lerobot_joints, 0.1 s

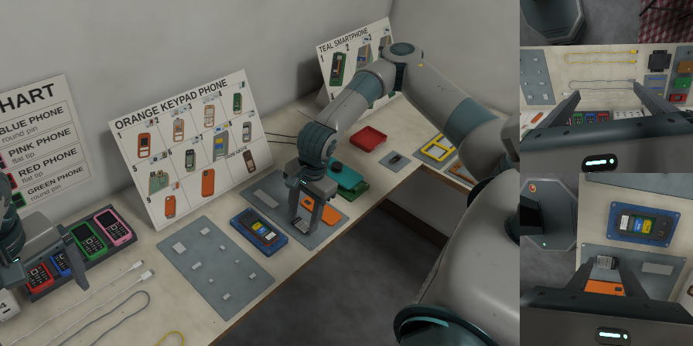R joints 93 39 -103 130 -95 80 9, 454 -150 835, 0 0 -100, 99 -13 0, 60. L joints 110 62 -95 98 101 -101 37, 575 429 1027, 0 0 -100, 0 100 0, 128. Torso joints 629. Base. Camera 134 476 1616, 44 -59 -67, -78 -63 4
{"right_j1.pos": 93.0, "right_j2.pos": 38.7, "right_j3.pos": -102.8, "right_j4.pos": 129.8, "right_j5.pos": -95.5, "right_j6.pos": 80.1, "right_j7.pos": 8.6, "right_grip.pos": 47, "left_j1.pos": 109.8, "left_j2.pos": 61.8, "left_j3.pos": -95.4, "left_j4.pos": 98.2, "left_j5.pos": 101.0, "left_j6.pos": -100.5, "left_j7.pos": 37.0, "left_grip.pos": 100, "t1.pos": 628.9, "forward.pos": 0.0, "left.pos": 0.0, "turn_left.pos": 0.0}

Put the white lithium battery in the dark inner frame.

{"right_j1.pos": 92.0, "right_j2.pos": 38.6, "right_j3.pos": -103.3, "right_j4.pos": 129.5, "right_j5.pos": -96.8, "right_j6.pos": 79.6, "right_j7.pos": 8.6, "right_grip.pos": 47, "left_j1.pos": 109.8, "left_j2.pos": 61.8, "left_j3.pos": -95.4, "left_j4.pos": 98.2, "left_j5.pos": 101.0, "left_j6.pos": -100.5, "left_j7.pos": 37.1, "left_grip.pos": 100, "t1.pos": 629.0, "forward.pos": 0.1, "left.pos": 0.1, "turn_left.pos": 0.0}
